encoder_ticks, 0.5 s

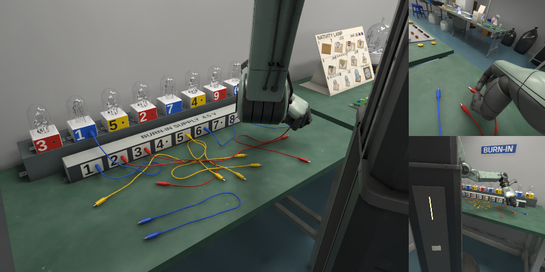R joints 74 13 77 -41 -92 123, 72 -517 68, -6 -32 -94, -98 18 1, 0, tips 23 43 128, 25 67 130, 8 54 76, -13 52 68. Torso joints 792. Base. Camera 9 427 554, 34 -79 -51, -92 -39 0
2887,2191,2923,1578,1004,3443,0,23,43,128,25,67,130,8,54,76,-13,52,68,792,0,0,2048

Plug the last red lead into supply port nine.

2892,2148,2982,1624,1224,3139,0,26,61,118,28,51,119,8,54,75,-13,52,67,792,0,0,2048
